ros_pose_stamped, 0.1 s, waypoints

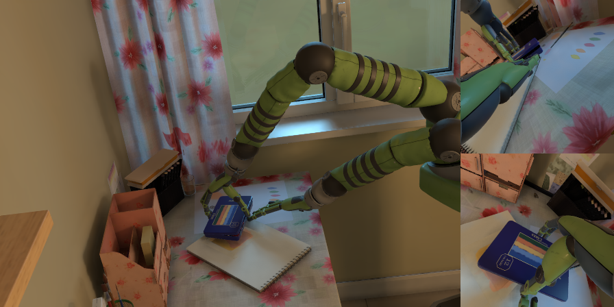R 461 -723 63, -6 11 -99, 47 -88 -13, 107, tips 15 -16 144, 23 106 144, 6 106 144. L 354 -572 -9, 10 -19 -98, -46 86 -21, 31, tips 63 -122 85, 27 -162 112, 4 -173 120. Camera 1421 435 1125, -57 -66 -49, -70 70 -14
right_pose: {position: {x: 0.4610, y: -0.7226, z: 0.0633}, orientation: {x: -0.968, y: -0.242, z: 0.017, w: 0.062}}
right_gripper: {position: 0.1074}
right_thumb: {thumb_x: 0.0154, thumb_y: -0.0165, thumb_z: 0.1442}
right_index: {index_x: 0.0231, index_y: 0.1056, index_z: 0.1437}
right_middle: {middle_x: 0.0059, middle_y: 0.1063, middle_z: 0.1437}
left_pose: {position: {x: 0.3543, y: -0.5723, z: -0.0086}, orientation: {x: -0.240, y: 0.965, z: -0.103, w: 0.025}}
left_gripper: {position: 0.0306}
left_thumb: {thumb_x: 0.0626, thumb_y: -0.1221, thumb_z: 0.0848}
left_index: {index_x: 0.0271, index_y: -0.1624, index_z: 0.1122}
left_middle: {middle_x: 0.0039, middle_y: -0.1730, middle_z: 0.1200}

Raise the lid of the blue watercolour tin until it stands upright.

right_pose: {position: {x: 0.4596, y: -0.7208, z: 0.0613}, orientation: {x: -0.969, y: -0.239, z: 0.018, w: 0.066}}
right_gripper: {position: 0.0921}
right_thumb: {thumb_x: 0.0173, thumb_y: 0.0083, thumb_z: 0.1474}
right_index: {index_x: 0.0214, index_y: 0.0792, index_z: 0.1447}
right_middle: {middle_x: 0.0057, middle_y: 0.0906, middle_z: 0.1438}
left_pose: {position: {x: 0.3482, y: -0.5590, z: -0.0031}, orientation: {x: -0.240, y: 0.965, z: -0.103, w: 0.025}}
left_gripper: {position: 0.0353}
left_thumb: {thumb_x: 0.0624, thumb_y: -0.1222, thumb_z: 0.0848}
left_index: {index_x: 0.0270, index_y: -0.1625, index_z: 0.1122}
left_middle: {middle_x: 0.0040, middle_y: -0.1838, middle_z: 0.1056}
